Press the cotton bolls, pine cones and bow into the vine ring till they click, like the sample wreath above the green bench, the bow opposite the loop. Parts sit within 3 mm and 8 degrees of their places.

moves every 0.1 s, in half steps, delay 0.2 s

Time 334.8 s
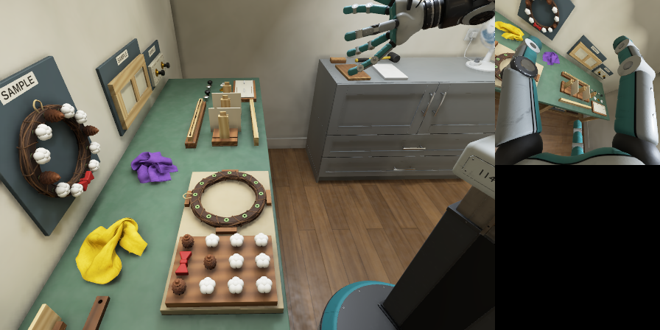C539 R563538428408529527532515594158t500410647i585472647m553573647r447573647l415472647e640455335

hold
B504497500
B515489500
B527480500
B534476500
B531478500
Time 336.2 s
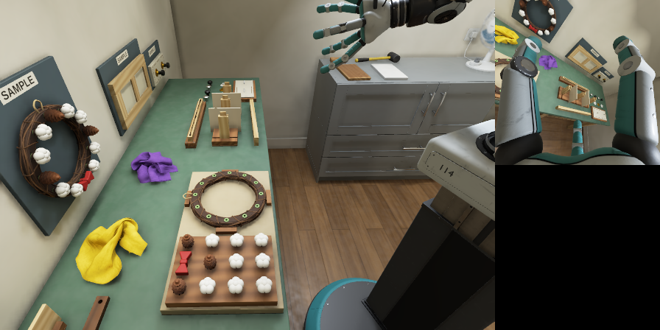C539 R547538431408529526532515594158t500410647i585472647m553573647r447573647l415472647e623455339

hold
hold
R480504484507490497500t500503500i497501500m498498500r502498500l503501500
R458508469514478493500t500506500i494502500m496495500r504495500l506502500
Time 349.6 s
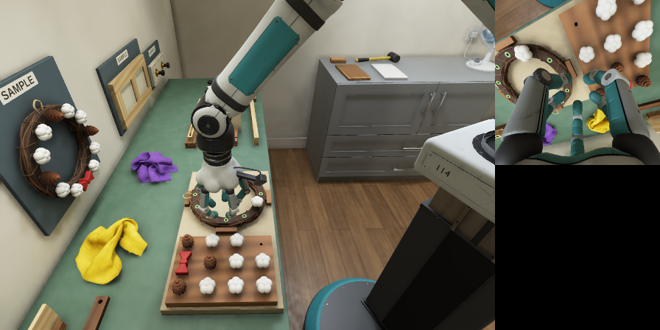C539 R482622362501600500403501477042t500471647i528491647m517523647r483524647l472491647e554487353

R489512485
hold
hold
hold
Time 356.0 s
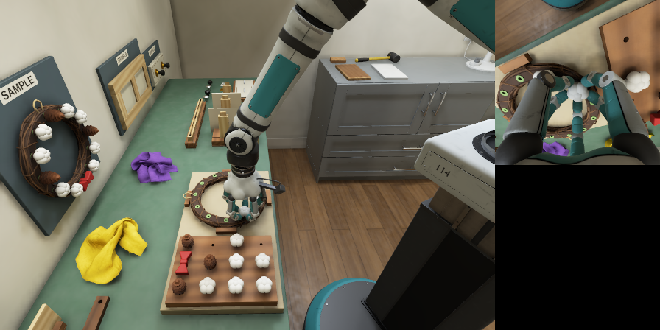C539 R496642379500600500403500477033t500476646i524492646m514520647r486519647l478492647e550494364

Rt500498500i502500500m502502500r498502500l498500500
Rt500496500i504499500m503503500r497504500l496499500
Rt500496500r498503500l496499500
Rt500498500m501502500
R503496499t500499500i500500501r499501500l498500500
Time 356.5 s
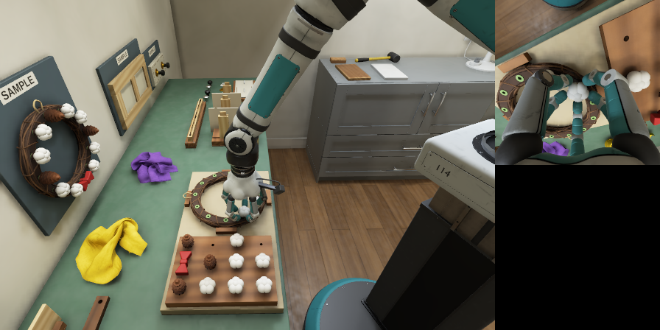C539 R496643379500600500403500477039t500473646i527491646m517522647r484522646l475491647e550494364

R503478499t500499500i500500501l498500500
R501456498
R498432492
R494418481t500501500i499501500m499498500r501499500l502501500
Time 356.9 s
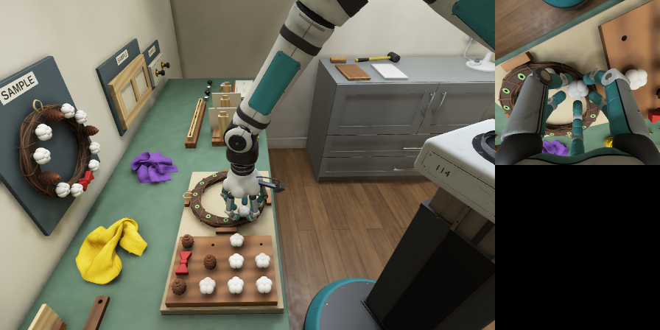C539 R496640379500600500403500477042t500471646i528491647m517524647r483524646l472491647e551493364

R479424457500498500500i497501499m498497499r501498499l503501499
R466442433t500507498i489504496m493491496r506491496l511504496
R457468415498496499500t500502500i498501500m499499500r501498500l502501500
R453484410500496500500t500504498i495502498m497495498r503496498l505502498
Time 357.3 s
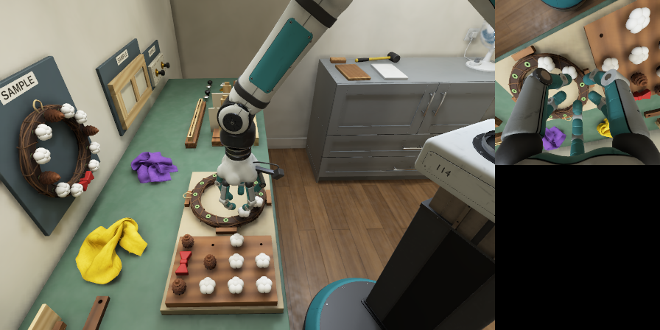C539 R493625372499600500403500476040t500472646i526491646m516522646r484523646l474491646e557484359

R454496408500496500500t500509496i489504494m493490494r507491495l511504494
R454500411500496500500t500499501i503499501m502503501r499502501l497499501
R459504421497496501500r497504503l494498503
R467508434497496501500
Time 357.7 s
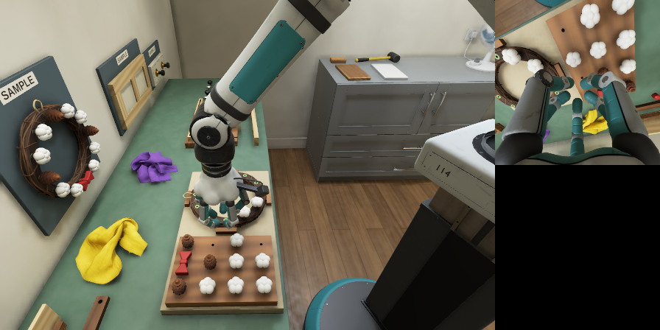C539 R482622353500600501404500473021t500480643i517495642m510514642r489515642l483495642e555486350

R479512457m503504502
R490514476
R497508491
hold
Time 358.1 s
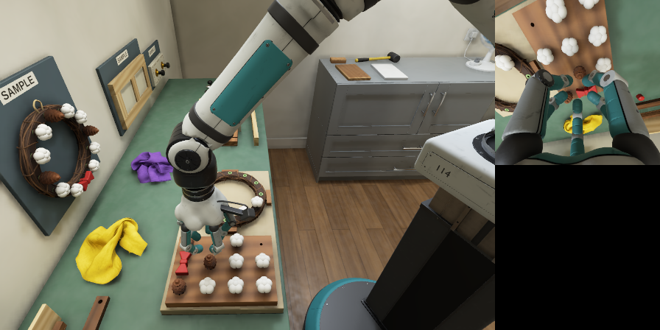C539 R476624340500600500404500471036t500474646i525492646m515521646r485521646l475492646e550491343

hold
R501524503
R501552503
R502572501
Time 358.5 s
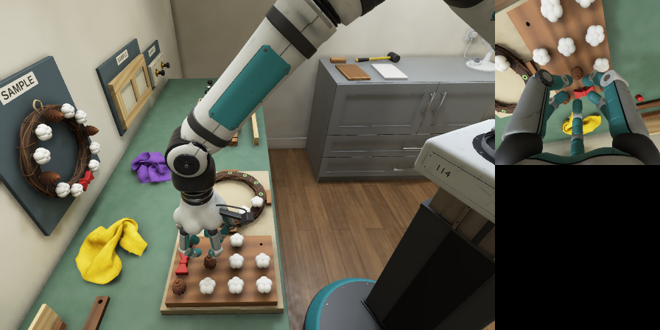C539 R475625340500600500404500471036t500474646i525492646m515521646r485521646l475492646e550492342

R502572501
R502556501
R502534501t500501500m499499500r501499500l501500500
R502516501t500505500i496501500m498496500r503496500l504501500
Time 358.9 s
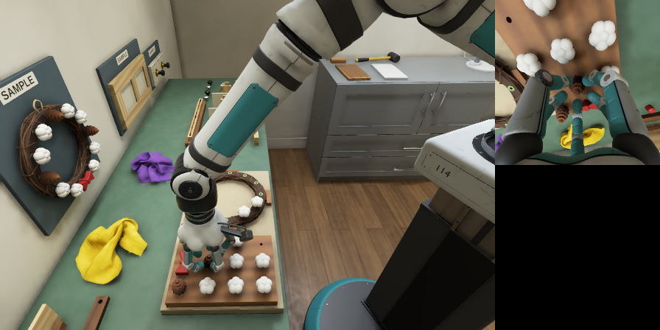C539 R475640340500600500404500471036t500474646i525492646m515521646r485521646l475492646e544500342

hold
Rt500505500m497496500r503496500l505501500
Rt500505500i496501500m497496500r503496500l505502500
Rt500499500i496501500m498498500r500499500l505502500
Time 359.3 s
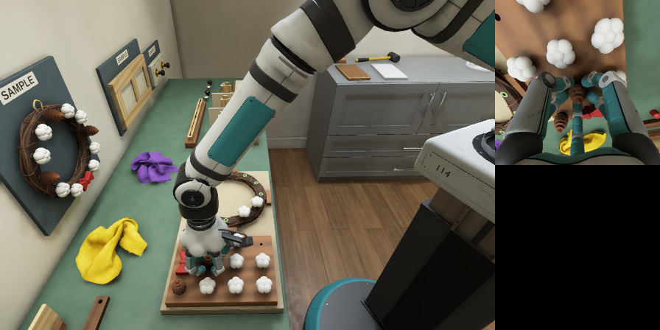C539 R475644340500600500404500471029t500478647i522493646m514519647r487518647l478493647e542504342

Rt500502499i499500500m499498499r501498499l502501499
R503496499t500508496i491503495m493491494r507491494l510503494
R503480499t500516492i482506489m488483488r513483488l519506488
R502458501t500519489i476508485m484479484r516479484l524508484
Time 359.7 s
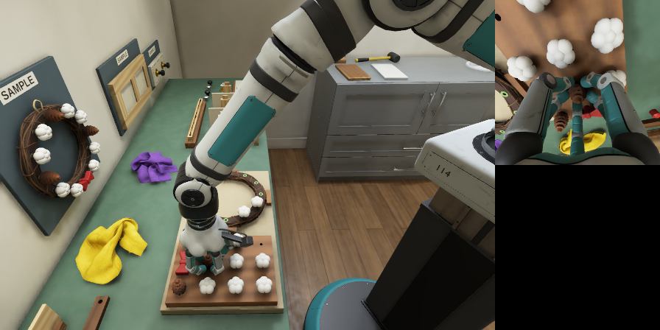C539 R475643340500600500404500471027t500478647i521493647m513518647r487517647l480493647e542504342

R503442507i477508486r515480485
R505434513t500517490i478508486l522507486
R507438532500492500500
R512448550500484500500
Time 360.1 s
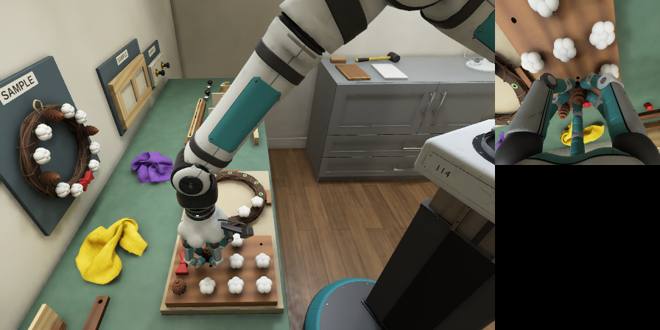C539 R475634341500600500404500471024t500481646i520493646m512517646r489516646l482494646e545499343

R515464566500478500500
R517480575500472500500
R517492577500470500500
R517498577500470500500
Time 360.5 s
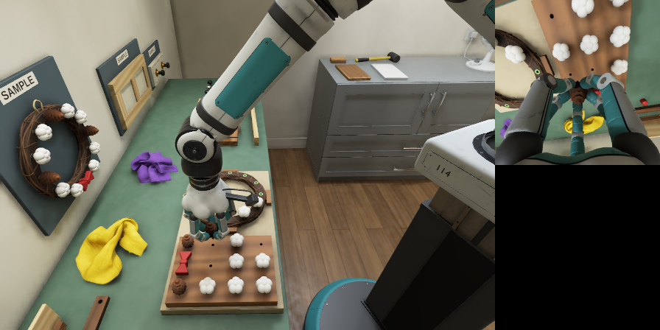C539 R478625352500600500409499459024t500481646i520493646m512517646r489516646l482494646e550491347

R519506576501470498500
R518516573503470499500
R513528555502474501500
R510536536500482500500
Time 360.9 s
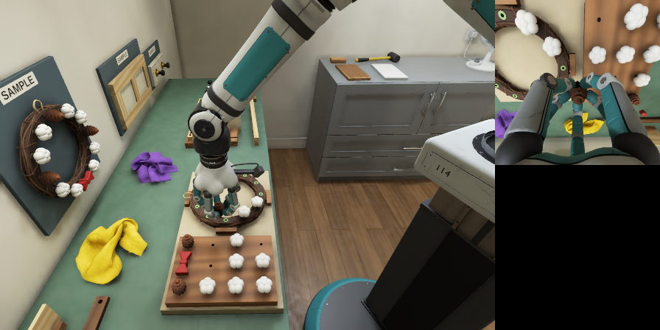C539 R481626368500600499420500440024t500481646i520493646m512517646r489516646l482494646e552490356

R506534519500490500500
R504526508
R503516502
R503508499
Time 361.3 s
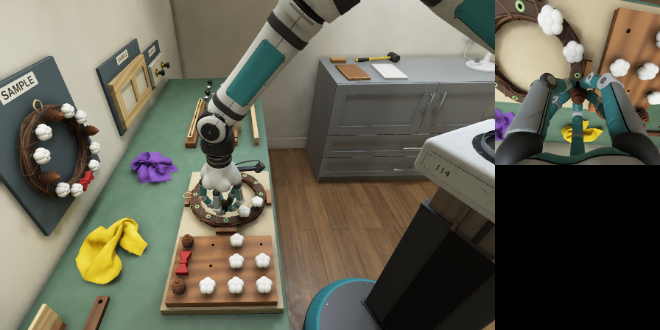C539 R483633375500600499428500431024t500481646i520493646m512517646r489516646l482494646e550494361

Rt500516491i479509486
hold
hold
hold
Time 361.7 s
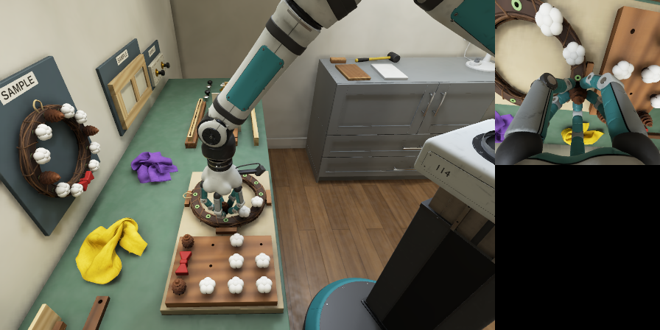C539 R483635375500600500428500431024t500481646i520494645m512517646r489516646l482494646e549495361

R503506499
R501514498
R501524498
R502532501
R502540501
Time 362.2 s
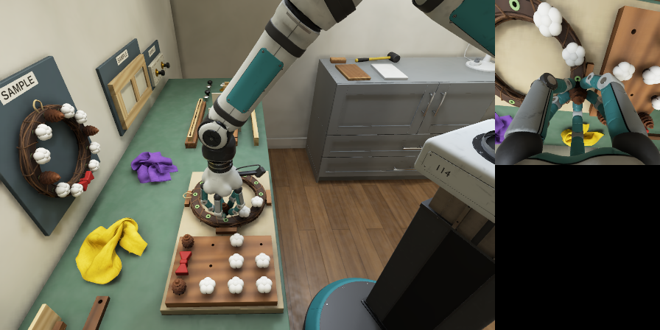C539 R483637375500600500428500431024t500481646i520494645m512517646r489516646l482494646e548497361

R503542499
R503528499
R503522499i478507487l522508486
R503504499
